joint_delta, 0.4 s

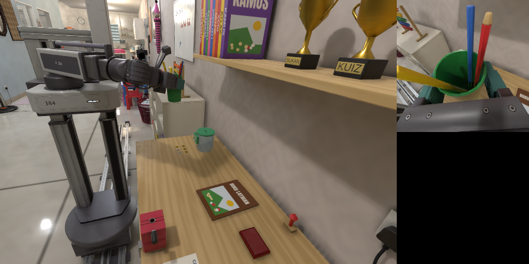R joints -41 44 29 72 -89 90, 294 444 432, -61 73 -31, 77 64 0, 66. Torso joints 738. Base. Camera 1027 298 576, -85 30 -43, 31 95 4

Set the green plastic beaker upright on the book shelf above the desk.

R499500500492501500494 T548 B500500500
